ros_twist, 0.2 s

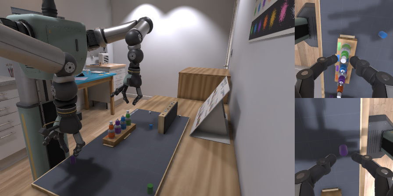R 362 -249 74, -5 1 -100, -100 1 5, 26, tips 0 -23 145, 23 102 129, 0 21 147, -23 102 129. L 423 104 166, -12 -1 -99, 99 0 -12, 21, tips 0 20 145, 23 -102 129, 0 -18 146, -23 -102 129. Base. Camera 815 -634 440, -36 89 -29, 92 38 2

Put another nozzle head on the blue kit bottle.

right_twist: {linear: {x: 0.000, y: 0.004, z: 0.001}, angular: {x: 0.00, y: 0.00, z: 0.00}}
right_gripper: {position: 0.027}
right_thumb: {thumb_x: 0.000, thumb_y: 0.000, thumb_z: 0.000}
right_index: {index_x: 0.000, index_y: 0.000, index_z: 0.000}
right_middle: {middle_x: 0.000, middle_y: 0.000, middle_z: 0.000}
right_ring: {ring_x: 0.000, ring_y: 0.000, ring_z: 0.000}
left_twist: {linear: {x: 0.023, y: 0.234, z: -0.062}, angular: {x: 0.01, y: -0.09, z: 0.00}}
left_gripper: {position: 0.021}
left_thumb: {thumb_x: 0.000, thumb_y: 0.000, thumb_z: 0.000}
left_index: {index_x: 0.000, index_y: 0.000, index_z: 0.000}
left_middle: {middle_x: 0.000, middle_y: 0.000, middle_z: 0.000}
left_ring: {ring_x: 0.000, ring_y: 0.000, ring_z: 0.000}
cmd_vel: {linear: {x: 0.000, y: 0.000}, angular: {z: 0.00}}
